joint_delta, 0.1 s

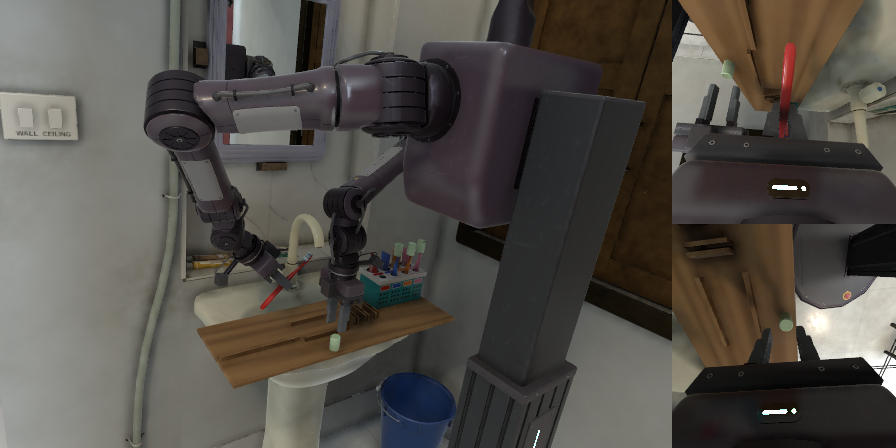R joints 71 -12 -120 83 -63 -16 98, 280 104 80, 0 0 -100, -100 3 0, 34. L joints 75 61 -121 97 -22 26 35, 404 175 137, -2 -71 -71, 100 -3 0, 11. Torso joints 829. Base. Camera -432 693 623, 75 -58 -31, -58 -81 11

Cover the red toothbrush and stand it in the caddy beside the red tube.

R500502500503499499501500 L499500501501500499501489 B500500500
